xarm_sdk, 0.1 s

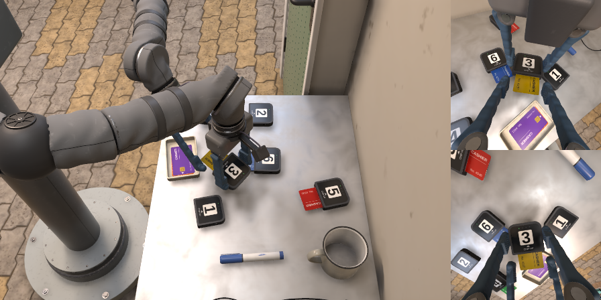R 661 -64 891, 3 -2 -100, -49 -87 0, 69. L 603 -32 897, 56 -32 -76, -49 -87 0, 70. Camera 778 -561 1702, -15 55 -82, 98 19 -5
right.set_servo_cartesian([661.0, -64.2, 890.7, 179.9, -1.8, -29.3])
right.set_gripper_position(470)
left.set_servo_cartesian([602.9, -31.7, 897.4, 179.8, -40.3, -29.0])
left.set_gripper_position(477)

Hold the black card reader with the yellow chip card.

right.set_servo_cartesian([661.0, -64.2, 890.8, 179.9, -1.8, -29.3])
right.set_gripper_position(410)
left.set_servo_cartesian([603.3, -32.5, 897.4, 179.7, -40.4, -29.0])
left.set_gripper_position(326)
